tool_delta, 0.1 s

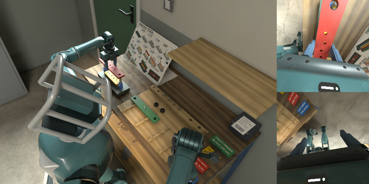R 137 718 323, 0 100 0, 14 0 -99, 110. L -174 896 1119, 0 100 -1, 81 0 59, 48. Base. Camera 1055, 0 71 70, 100 0 0

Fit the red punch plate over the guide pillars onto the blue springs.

R500501500500500500500 L512510503500501500488 B500500500
